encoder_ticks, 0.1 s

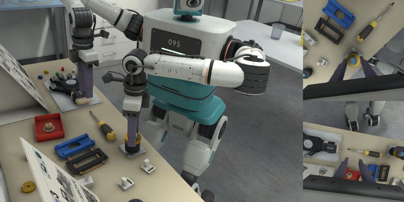R joints 132 45 -120 113 -63 81 -99, 400 -201 123, 0 0 -100, 38 93 0, 42. L joints 102 18 -96 95 101 -87 -167, 438 35 57, 0 0 -100, -89 -46 0, 53. Torso joints 245. Base. Camera 1018 432 616, -74 -43 -52, -54 84 7
3548,2556,688,3336,1333,2972,921,42,3205,2257,956,3126,3196,1057,144,53,245,0,0,2048

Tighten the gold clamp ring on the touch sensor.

3548,2556,688,3336,1333,2972,921,42,3205,2256,956,3126,3196,1057,143,63,245,0,0,2048
